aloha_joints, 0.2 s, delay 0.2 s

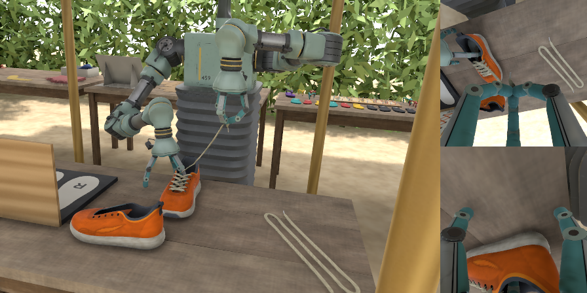R joints 34 24 -50 119 96 -135 -8, 399 -87 25, 8 15 -98, -54 84 9, 142, tips 0 -82 147, 71 41 147, -71 41 146. L joints 100 30 -90 99 138 -115 32, 497 128 273, 0 0 -100, -26 97 0, 0, tips 0 6 134, 7 -6 134, -6 -4 134. Torso joints 391. Base. Camera 1478 313 535, -93 -19 -32, -22 97 5
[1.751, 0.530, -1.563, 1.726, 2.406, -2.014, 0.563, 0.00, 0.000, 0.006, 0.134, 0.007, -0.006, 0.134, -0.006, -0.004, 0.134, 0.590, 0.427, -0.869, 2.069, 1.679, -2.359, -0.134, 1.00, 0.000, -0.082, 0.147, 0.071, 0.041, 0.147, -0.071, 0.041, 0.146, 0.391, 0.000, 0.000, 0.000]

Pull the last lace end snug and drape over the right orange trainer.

[1.767, 0.539, -1.564, 1.717, 2.426, -2.026, 0.553, 0.00, 0.000, -0.003, 0.128, -0.003, 0.002, 0.125, 0.004, 0.002, 0.125, 0.599, 0.425, -0.885, 2.054, 1.688, -2.371, -0.120, 0.93, 0.000, -0.082, 0.147, 0.071, 0.041, 0.147, -0.064, 0.037, 0.150, 0.391, 0.000, 0.000, 0.000]
